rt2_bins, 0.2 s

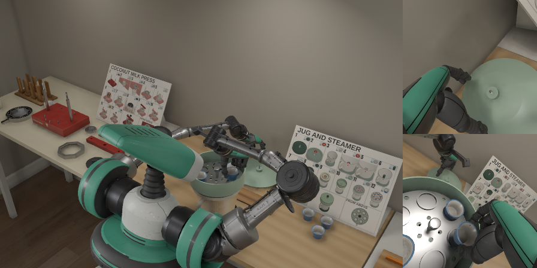R 420 -53 254, -1 0 -100, 99 -16 -1, 26, tips 16 18 124, 15 73 125, 6 45 62, -10 43 55, -22 42 51. L 755 55 74, -1 0 -100, -95 31 0, 93, tips 16 6 124, 24 -101 125, 6 -102 125, -10 -40 66, -22 -39 60. Base. Camera -666 -752 1234, 67 51 -54, 60 -80 -2

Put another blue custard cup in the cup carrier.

0 128 128 118 128 128 128 226 128 128 128 128 128 128 128 128 128 128 128 128 128 128 128 128 128 128 128 128 128 71 128 122 128 128 134 128 128 134 128 128 128 128 128 128 128 128 128 128
